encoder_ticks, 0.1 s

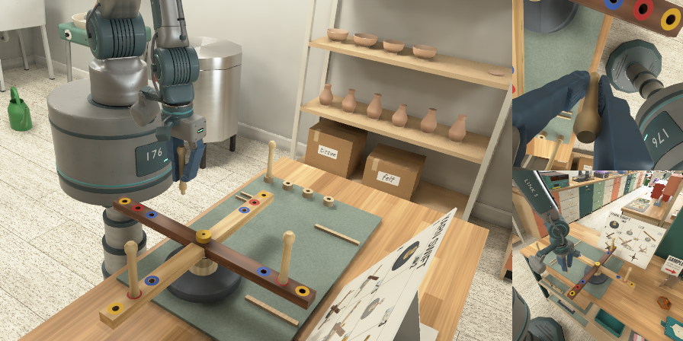R joints 24 23 136 5 19 -118, 375 -145 142, 3 2 -100, -100 0 -3, 12. Torso joints 304. Base. Camera 964 -811 654, -45 75 -48, 84 54 8
2319,2312,3596,2101,2268,703,12,304,0,0,2048

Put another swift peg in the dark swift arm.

2406,2305,3581,2079,2291,638,0,304,0,0,2048
